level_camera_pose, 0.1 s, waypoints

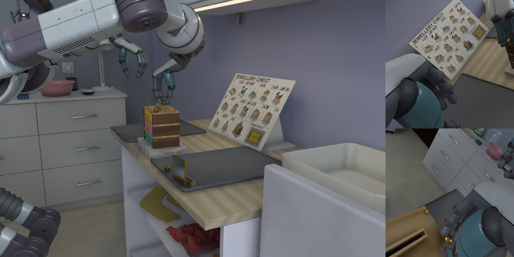R -111 204 1356, 0 100 4, -78 -2 63, 6, tips 21 46 152, 34 73 154, 8 70 154. L -273 118 1597, 6 100 0, -100 6 8, 28, tips 22 -34 153, 34 -83 155, 9 -82 154. Base. Camera 388, 0 23 97, 100 0 0
R472551589500600504422498563006t500500500i500500500m500500500 L432530649506600500400506508028t500500500i500500500m500500500 B500500500

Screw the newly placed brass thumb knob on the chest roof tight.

R472551589504600504483497599000t502513496i498491497m500494497 L432530649505600499400505508028m501500500 B501499500
